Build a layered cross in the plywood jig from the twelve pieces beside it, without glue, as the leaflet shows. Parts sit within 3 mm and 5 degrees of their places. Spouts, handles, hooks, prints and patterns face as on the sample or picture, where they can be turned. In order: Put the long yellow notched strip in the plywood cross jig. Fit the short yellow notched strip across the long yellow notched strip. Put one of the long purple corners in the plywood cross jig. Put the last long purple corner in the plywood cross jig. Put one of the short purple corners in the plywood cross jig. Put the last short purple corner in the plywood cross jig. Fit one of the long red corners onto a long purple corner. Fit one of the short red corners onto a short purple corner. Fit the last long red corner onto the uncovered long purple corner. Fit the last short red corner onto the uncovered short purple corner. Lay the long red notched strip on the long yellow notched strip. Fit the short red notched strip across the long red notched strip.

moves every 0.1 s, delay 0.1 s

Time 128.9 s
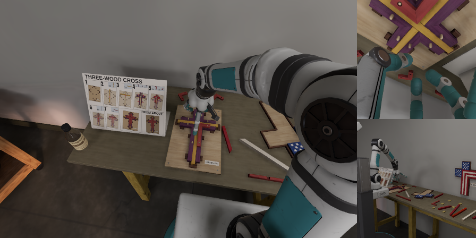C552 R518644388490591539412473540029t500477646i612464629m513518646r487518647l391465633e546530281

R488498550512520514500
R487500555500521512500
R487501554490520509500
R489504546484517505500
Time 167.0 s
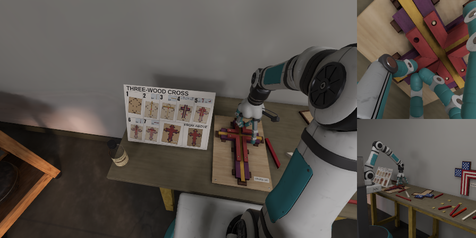C552 R574659372501600497401501514006t500489645i590471645m506509645r494509645l411471645e558535294

hold
R501500498
R502502498501500501500
R501503499
R501503499
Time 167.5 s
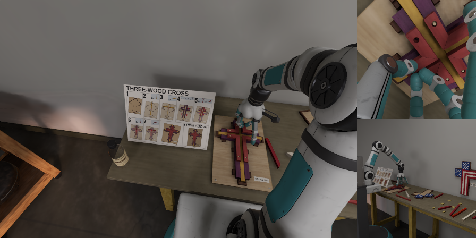C552 R575660372500600498401500514006t500489645i590471645m506509645r494509645l411471645e558535295

R500504499
R500504499
R500504499
R500505499
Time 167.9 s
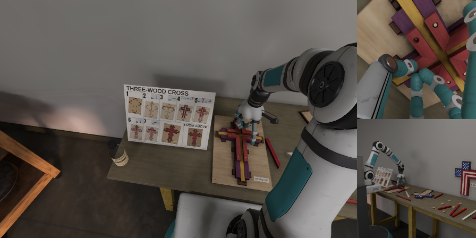C552 R574662372500600498401500514006t500489645i590471645m506509645r494509645l411471645e558535296

R500504499
R501503499
hold
hold
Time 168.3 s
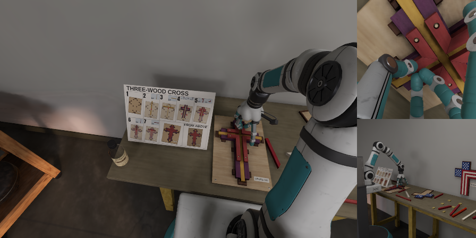C552 R575663372500600498401501514006t500489645i590471645m506509645r494509645l411471645e559536296

R501499499
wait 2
R500499499
hold
Rt500507495i504499498m496494495r504494495l495498498
Rt500500499i512496493m500500499r500499499l485495492
Rt500494501i521493486m503504501r496504501l485495491
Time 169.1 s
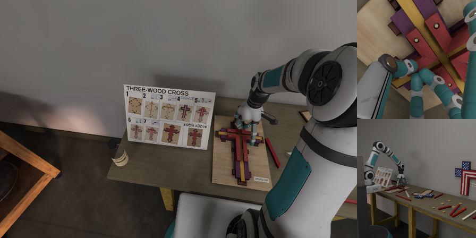C552 R574663372500600498401500514007t500489644i594469643m507509645r494509645l405469642e559536296

Rt500493502m504505502r496505502l487496491
Rt500493503i511496491m503505502
Rt500497502r498503501l494498495
Rr498503501
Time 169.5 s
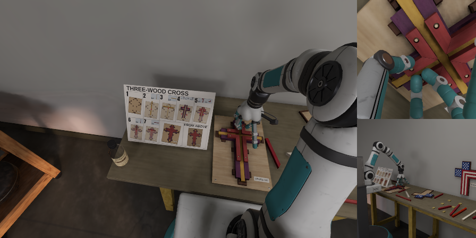C552 R574663372500600498401500514018t500481647i612463630m510513646r491512646l392465634e559536296

Rt500501500r498503501l496499496
Rm502503501l496499496
Rr498503501
Rr498503502
R500493499r498504502
R501484499m502503502
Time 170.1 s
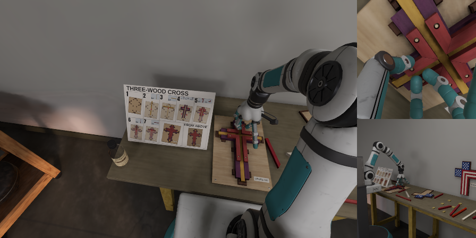C552 R575663372500600498401500514019t500482647i612463629m510514646r490514646l391465633e558535296

R508471496502503500500m500501501r499501501
R517462493503507499500t500499500m499500500r500499500
R532465486508513498500t500498500m500500499r500500499
R545475479514519496500r500500499
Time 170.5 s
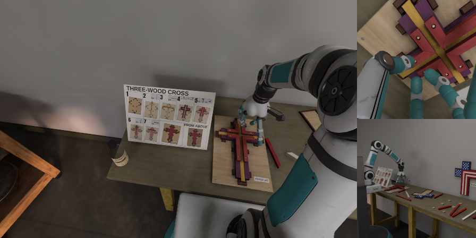C552 R580650371501600502402501521022t500482647i612463629m511516647r488516648l391465633e558531284

R551484473518522495500
R551491470520523493500
R549496467520523492500
R548499464519523492500
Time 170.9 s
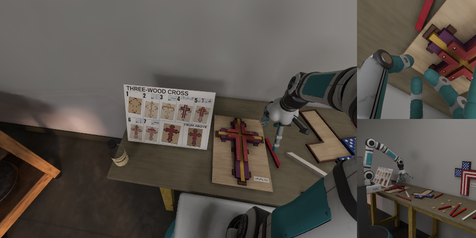C552 R601644360513595527414497552024t500480647i612463629m512516647r488516647l391465633e554528266

R547500461516524494500
R546501459511524497500
R543501457505524501500
R541500455500525505500
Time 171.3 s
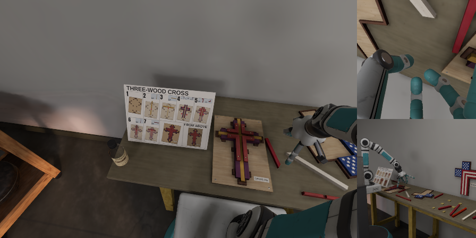C552 R622644344530587538437488577024t500480647i612463629m512516647r488516647l391465633e549528259

R539500453496525509500
R537500451492525514500
R533502451490524517500
R529505451489523519500
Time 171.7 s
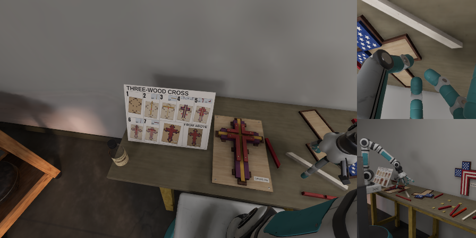C552 R638643323527594521471487595024t500480647i612463629m512516647r488516647l391465633e554528262

R526511450489523519500
R523517450490524519500
R516528459493519514500
R510539472496513507500
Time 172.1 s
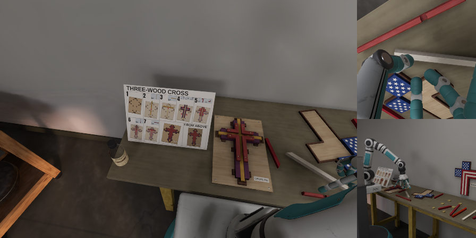C552 R648649302504600503507497600024t500480647i612463629m512516647r488516647l391465633e570530268

R504537485498507502500
R500528495
R499515500
R499505500
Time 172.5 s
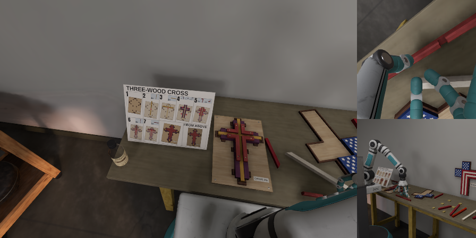C552 R649664297500600500516500599024t500480647i612463629m512516647r488516647l391465633e578533271

R500500500500500500500
hold
R499500500
R499504500
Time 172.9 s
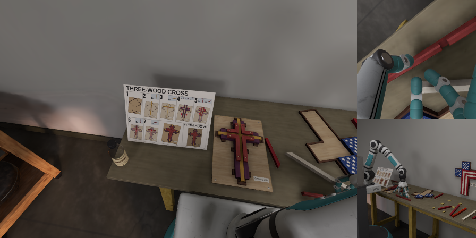C552 R649664297500600500516500599024t500480647i612463629m512516647r488516647l391465633e579533271

R499509500
R499512500
R499510500
R500507500
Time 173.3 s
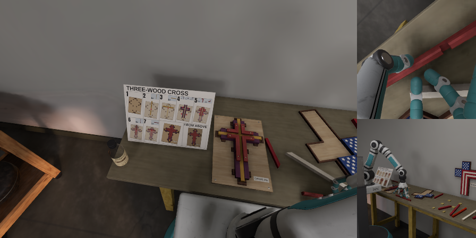C552 R649668297500600500516500599024t500480647i612463629m512516647r488516647l391465633e581534272

R500505500
hold
hold
Rt500502500m499499500r501499500
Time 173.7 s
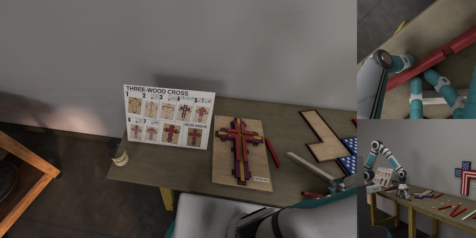C552 R649670297500600500516500599024t500480647i612463629m512516647r488516647l391465633e583534272

Rt500505500m497496500r503496500
Rt500506500
Rt500506500m497496500r503496500
Rt500506500m497496500r503495500
Rt500506500m497496500r503495500
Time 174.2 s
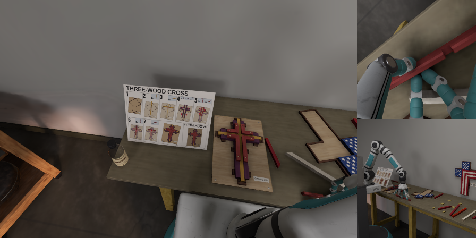C552 R649670297500600500516500599013t500487647i612463629m509512647r491512647l391465633e583534272

Rt500504498m498498498r502497498
Rt500511492i497501503m495492493r506492493l498499498
Rt500519486i494502505m491486489r510486488l501500501
Rt500522485i494502505m490484489r510484488l504501504
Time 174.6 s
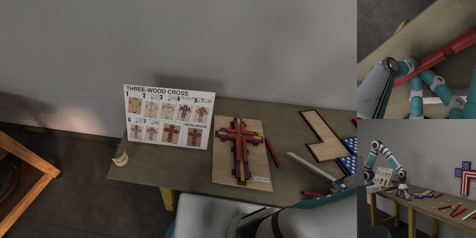C552 R649670297500600500516500599009t500489647i611463631m507511646r493511646l391465633e583534272

Rt500521486i494502505r509485489l506502504
Rt500520486i494502505l506502504
Ri494502505l506502504
Ri494502504m491485489l507502504
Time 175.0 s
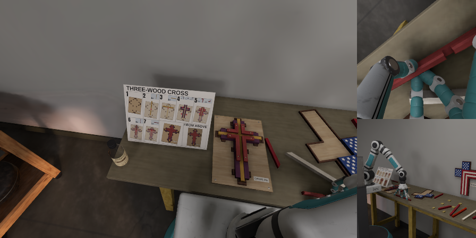C552 R649670297500600500516500599008t500489646i604466637m506510646r494510646l398467638e583534272

Ri495502503l507502504
Ri496502502m492485489l507502504
Ri495502503l507502504
Ri494502503r508484489
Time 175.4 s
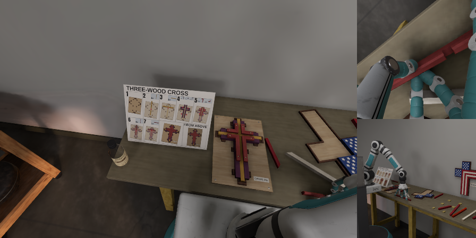C552 R649670297500600500516500599008t500489646i597469641m506510646r494510646l406469643e583534272

R498500500
Ri496501502m492485490l502501501
Ri496501502
R500499500
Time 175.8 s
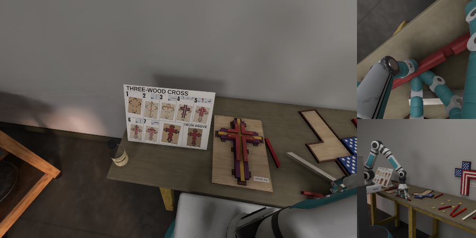C552 R649670297500600500516500599008t500489646i591470644m506510645r493510646l410471645e582534272

hold
hold
R500497500
R500494500
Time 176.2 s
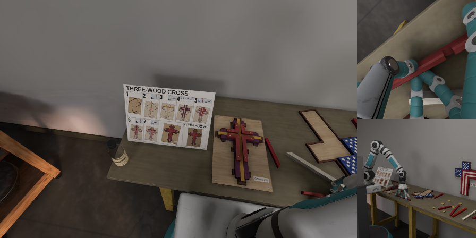C552 R649670297500600500516500599008t500489646i589471645m506510646r493510646l411471645e582534272

R499488500
R499479501m493484490
R498465505500502500500
R494459515501505498500
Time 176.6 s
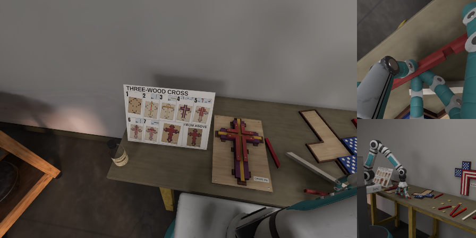C552 R649661298500600500517500599008t500489646i589471645m507510646r493510646l411471645e576532270

R488464532504510494500
R482473545507515491500
R478480551511517489500
R476485551516518488500m493484490r507484490
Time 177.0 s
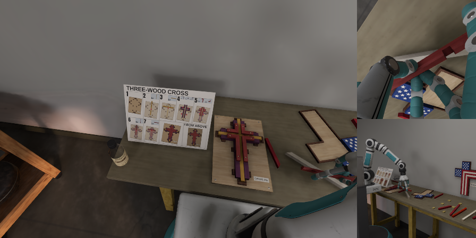C552 R642648315513599509535487593008t500489646i589471645m507510646r493510646l411471645e562529267

R473489550520519488500
R470492548523519491500
R467495546525518495500
R464497544525518501500
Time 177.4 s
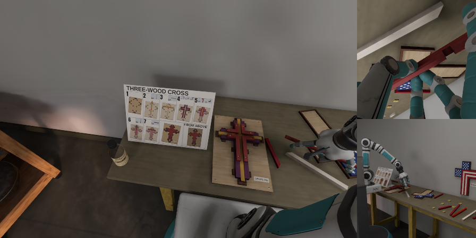C552 R630644337532589532555455571008t500489646i589471645m507510646r493510646l411471645e551528260

R459499541523519507500
R456500535518519513500
R455500527511518518500
R456500521504517520500
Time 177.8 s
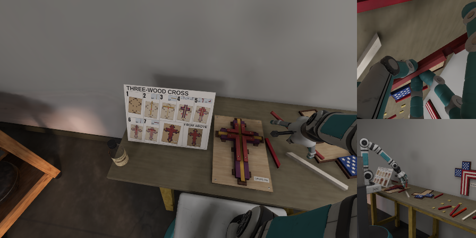C552 R611644352529584545579452539008t500489646i589471645m507510646r493510646l411471645e549528257

R456499515497517522500m494484490r506483489
R455499509492517523500
R455501503487518521500
R456503499483519519500
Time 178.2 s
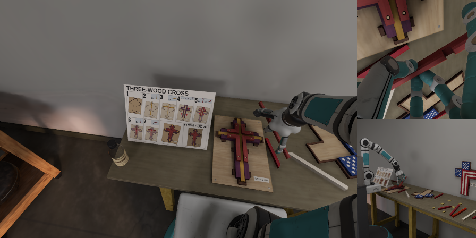C552 R592644356512595530597482519008t500489646i589471645m507510646r493510646l411471645e551528260

R455507494481520516500
R455513491481520513500
R461523489486517508500
R471531490491512505500
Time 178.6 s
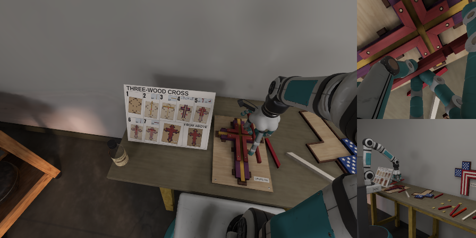C552 R573649352500600504600501492008t500489646i589471645m507510646r493510646l411471645e553528269

R484530493495507503500
R495523497
R500512499t500521486m495483490
hold
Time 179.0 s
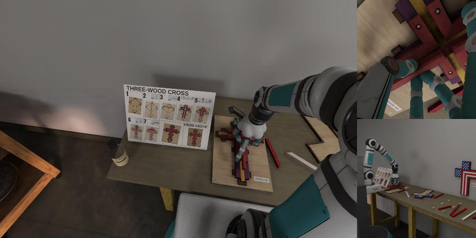C552 R568660350497600500599503486008t500489646i589471645m507510646r493510646l411471645e554529276

hold
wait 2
R501500499
R502500499
hold
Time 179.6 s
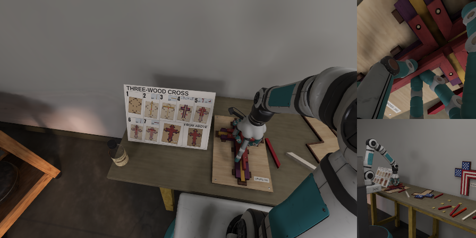C552 R569660350497600500599503486008t500489646i589471645m507510646r493510646l411471645e555529276

R501499499
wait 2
R501501499501500500500
R501502499m496483490r505483489
R501503499501500500500
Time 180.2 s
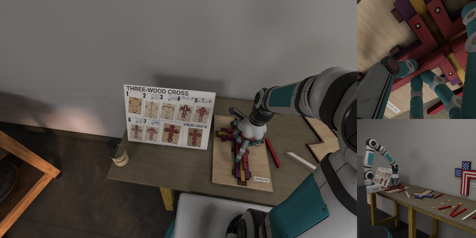C552 R569660350497600501599503486008t500489646i589471645m507510646r493510646l411471645e555529276

R501504500
R501504499
R501503499
R500502499
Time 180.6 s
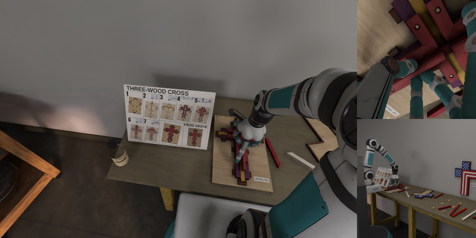C552 R569662350497600501599503486007t500489646i589471645m507510646r493510646l411471645e555529277

hold
hold
R501499500
hold
hold
